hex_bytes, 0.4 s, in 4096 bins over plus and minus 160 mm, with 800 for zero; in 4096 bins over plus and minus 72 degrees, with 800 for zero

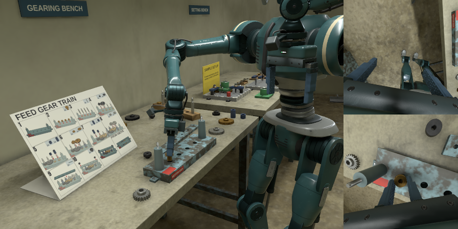R -32 426 910, -14 97 -19, 7 20 98, 29. L 288 185 703, 0 100 0, -44 0 90, 110. Base. Camera 492, -2 30 95, 100 6 0

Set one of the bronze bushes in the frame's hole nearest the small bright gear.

7EF82382B800800800FFF800800800800800800000800800800
